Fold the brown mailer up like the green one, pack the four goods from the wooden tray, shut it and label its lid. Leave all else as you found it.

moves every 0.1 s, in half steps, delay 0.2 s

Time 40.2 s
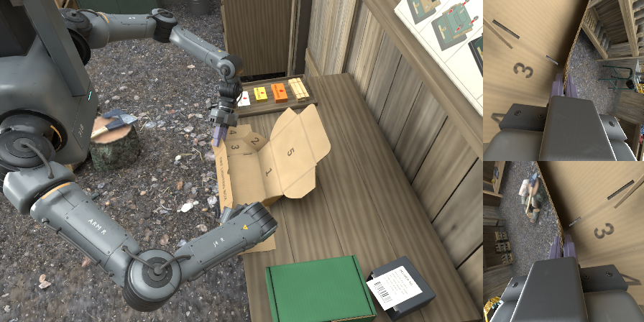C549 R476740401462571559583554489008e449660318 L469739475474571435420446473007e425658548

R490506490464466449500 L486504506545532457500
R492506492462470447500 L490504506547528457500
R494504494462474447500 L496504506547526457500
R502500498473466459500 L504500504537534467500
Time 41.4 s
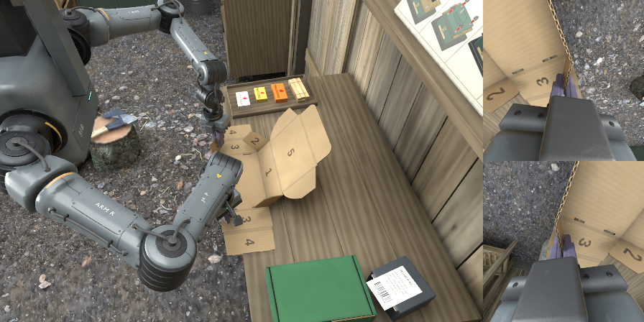C549 R480740399504599509574491567007e458650324 L471740478506600493414509551006e434647545

R511498530490430498500 L519498475510570502500
R507498532492430498500 L515498472510570502500
R505498532492430498500e526472553 L511500472508570500500
R501500532492428498500e526460553 L507500472508570500500
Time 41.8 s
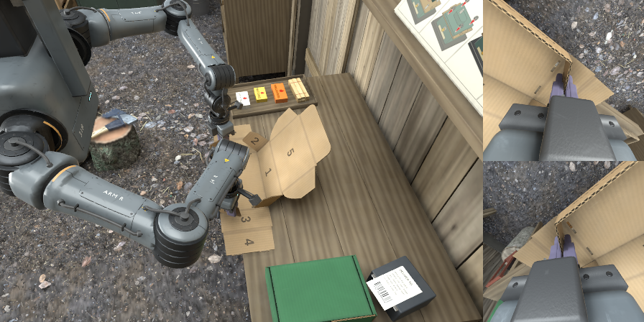C549 R483740404501600504530496595007e463647334 L476739473502600497452504588006e441645537

R499500530494428498500e520470549 L505500472508570502500
R495498526494430498500 L501500472508570502500
R491500524494436498500 L495502472506570502500
R494500514498462498500 L491502476506570502500
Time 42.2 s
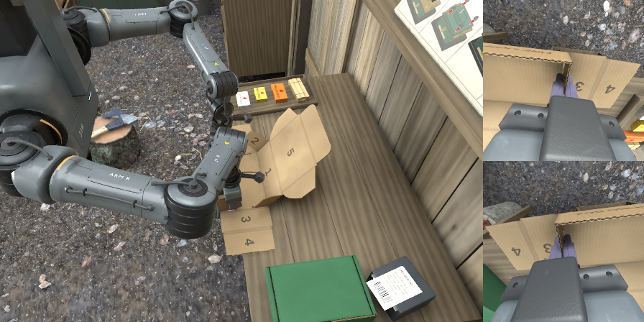C549 R483740411502600499477501597007e468640345 L477739467502600502503498600006e448642528

R500500502500492500500 L487504476508572502500e519482465
R502500494502506500500 L483504477508574502500
R502500492502508500500 L483502481506570502500
L488502490502544502500
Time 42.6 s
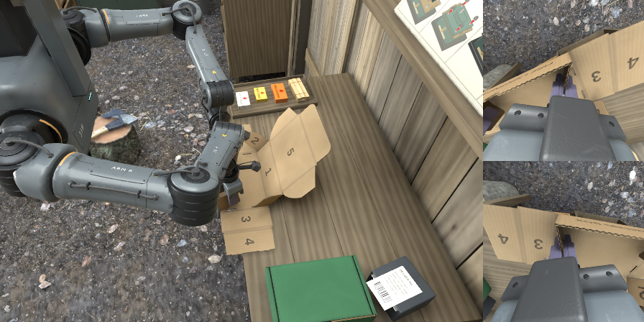C549 R482740413503600497457504590007e470639351 L475739461503600507554492584006e452639520

R500500496502502500500 L496502500500516502500
L498500504
hold
hold
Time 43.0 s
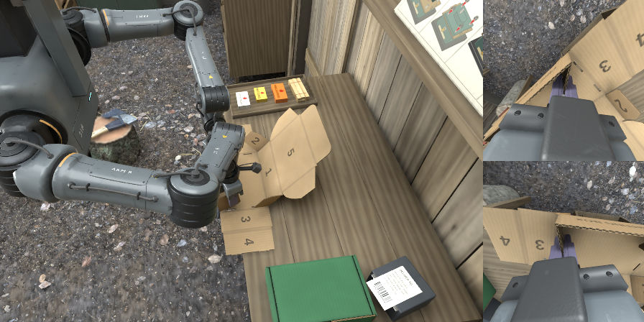C549 R482740413502600497461503592007e470639350 L474740459505600509574491567006e454637515

hold
R500500498500494500500 L500502504498496502500
R496502504498474500500 L504500510496478500500
R490502512498454498500 L511500518494456500500
R486502514496446498500 L513500522494446500500
R486502514496444500500 L511500524494446500500
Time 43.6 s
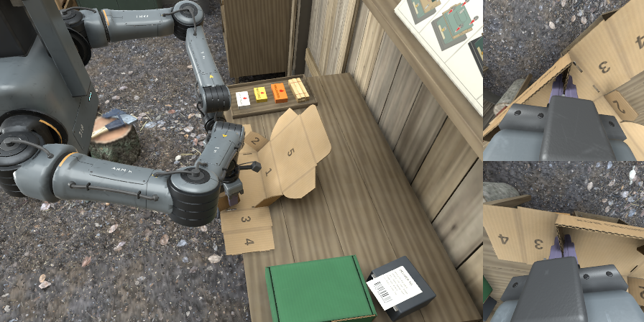C549 R482740414502600496454504588007e470639351 L474740459504600508569491572006e454638516

R484500510496444500500 L507500524494446500500
R484500508498446498500 L505500524494448500500
R488502504500466500500 L503502518496468500500
R496500500502492500500 L500502512498488500500
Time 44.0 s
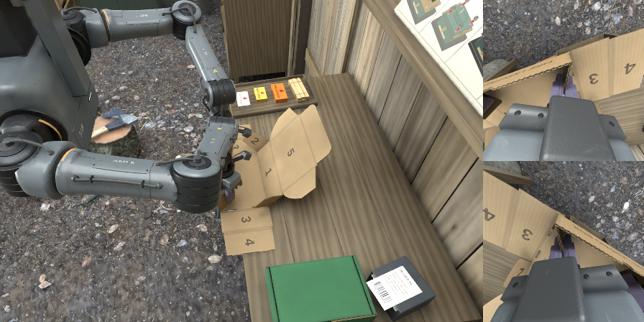C549 R479740417505600493423508563007e471637357 L476739463502600505535495594006e451640521

R508498492506522498500 L500500510498486498500
R514496486510546496500e497500468 L500500512498478496500
R515496482512558496500e495504458 L498500514498474494500
R513496480512560496500 L498500514498474494500
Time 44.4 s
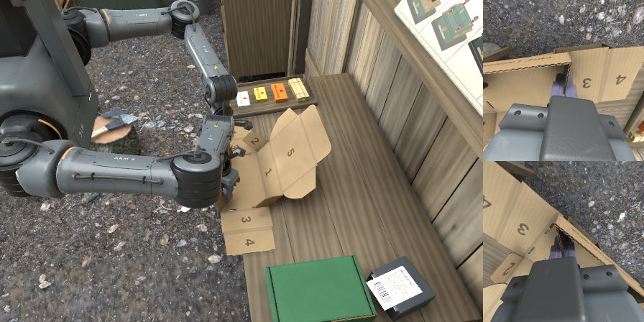C549 R478740418506600493419509557007e471637358 L477739465502600503517497598006e450641525

R511496478512560496500 L496500514496472494500
R509496478512560496500 L496500514496472494500
R507496478512560496500 L496498514496472494500
R503498476512560496500 L496498512496472494500
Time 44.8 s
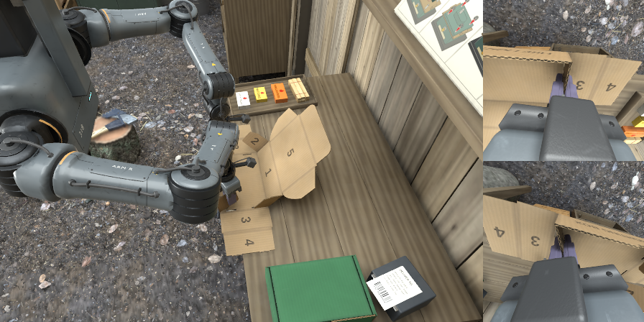C549 R481739413507600497452506587007e470638350 L477739467506600502497498600006e447642529

R501498476512558496500 L496500510496474494500
R499498478512554496536 L496500510496476496536
R500498488508534498500 L498498506498484498500
R502498496
